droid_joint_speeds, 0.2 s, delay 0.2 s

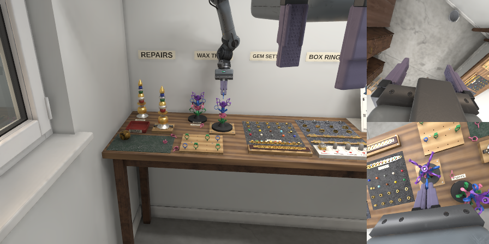R joints -18 83 -100 65 44 36 -138, -54 -629 178, 14 40 -91, 91 -42 -4, 6. L joints 16 123 -14 133 -70 25 129, 292 448 562, 0 0 -100, 0 -100 0, 94. Torso joints 758. Base. Camera 514 715 628, -23 -89 -39, -97 25 -1

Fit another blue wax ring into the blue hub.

[0.02, -0.22, 0.05, -0.24, 0.03, 0.04, -0.12, 0.93, 0.00, 0.00, 0.00, 0.00, 0.00, 0.00, 0.00, 0.00, 0.000, 0.000, 0.000, 0.00]
